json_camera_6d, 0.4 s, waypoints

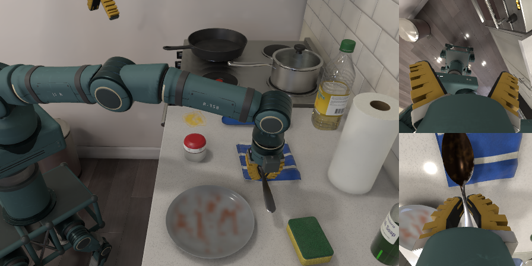R 153 95 798, 3 69 72, 100 -6 3, 7. L -320 -398 1101, -1 78 62, 70 45 -56, 87. Camera 1538, 1 -78 -62
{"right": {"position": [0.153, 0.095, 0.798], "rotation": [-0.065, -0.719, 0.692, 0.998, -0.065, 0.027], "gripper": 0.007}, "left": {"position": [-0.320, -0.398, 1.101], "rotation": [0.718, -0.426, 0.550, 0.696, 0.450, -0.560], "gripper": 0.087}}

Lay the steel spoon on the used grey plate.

{"right": {"position": [0.061, 0.147, 0.726], "rotation": [-0.067, -0.665, 0.744, 0.997, -0.065, 0.032], "gripper": 0.006}, "left": {"position": [-0.320, -0.398, 1.101], "rotation": [0.718, -0.426, 0.550, 0.696, 0.450, -0.560], "gripper": 0.087}}
